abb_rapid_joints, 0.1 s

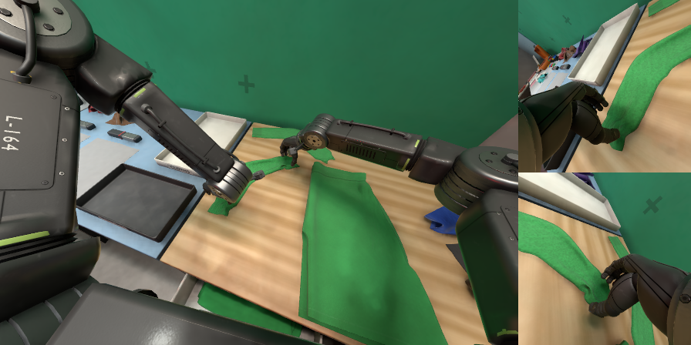R joints 90 22 -100 82 73 -47 31, 605 8 202, 0 0 -100, 79 61 0, 45, tips 12 10 104, 18 68 105, 3 68 105, -11 68 102, -24 70 92. L joints 129 22 -144 136 73 -73 156, 402 182 202, 0 0 -100, -65 -76 0, 43, tips 13 -12 104, 17 -67 105, 4 -67 105, -11 -67 102, -23 -68 92. Torso joints 603. Base. Head 12 48. Camera 131 17 641, 65 14 -75, 21 -98 0
T_ROB_R: MoveAbsJ [90.0,21.8,-99.8,82.3,72.7,-46.7,31.4], vmax, fine, tool0;
T_ROB_R: g_MoveTo 45.5;
T_ROB_R: Set_thumb [12.5,10.1,104.4];
T_ROB_R: Set_index [17.8,68.1,105.2];
T_ROB_R: Set_middle [2.9,68.2,105.5];
T_ROB_R: Set_ring [-10.6,68.4,102.0];
T_ROB_R: Set_little [-23.6,70.4,92.0];
T_ROB_L: MoveAbsJ [129.2,22.3,-143.6,136.0,72.9,-73.2,155.8], vmax, fine, tool0;
T_ROB_L: g_MoveTo 42.6;
T_ROB_L: Set_thumb [12.9,-11.9,104.2];
T_ROB_L: Set_index [17.4,-66.8,104.9];
T_ROB_L: Set_middle [3.7,-67.4,104.6];
T_ROB_L: Set_ring [-10.6,-66.9,102.1];
T_ROB_L: Set_little [-23.0,-67.6,91.6];
Set_torso [602.8];
Set_base [0.0,0.0,0.0];
Set_head [12.0,48.0];

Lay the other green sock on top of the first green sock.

T_ROB_R: MoveAbsJ [92.4,23.7,-99.5,83.9,69.5,-51.1,41.0], vmax, fine, tool0;
T_ROB_R: g_MoveTo 45.4;
T_ROB_R: Set_thumb [12.8,9.4,103.7];
T_ROB_R: Set_index [17.7,68.2,105.2];
T_ROB_R: Set_middle [2.9,68.4,105.5];
T_ROB_R: Set_ring [-11.2,68.0,102.5];
T_ROB_R: Set_little [-23.5,70.6,92.0];
T_ROB_L: MoveAbsJ [132.6,25.1,-144.1,133.2,71.8,-70.4,145.0], vmax, fine, tool0;
T_ROB_L: g_MoveTo 45.2;
T_ROB_L: Set_thumb [13.0,-10.1,104.1];
T_ROB_L: Set_index [17.4,-67.7,104.9];
T_ROB_L: Set_middle [3.7,-68.3,104.5];
T_ROB_L: Set_ring [-10.6,-68.9,102.1];
T_ROB_L: Set_little [-23.0,-69.8,91.7];
